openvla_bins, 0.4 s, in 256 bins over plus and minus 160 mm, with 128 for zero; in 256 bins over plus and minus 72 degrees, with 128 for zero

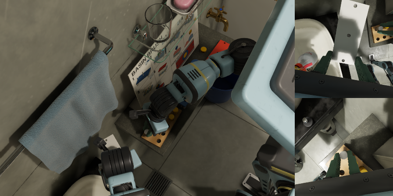R 2 123 1128, -24 54 81, -41 -81 42, 19. L -76 222 931, -2 31 95, 87 -47 17, 57. Base. Camera 1101, -6 -44 -90

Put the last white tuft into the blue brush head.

153 90 108 129 138 148 32 128 128 128 128 128 128 110 128 128 128
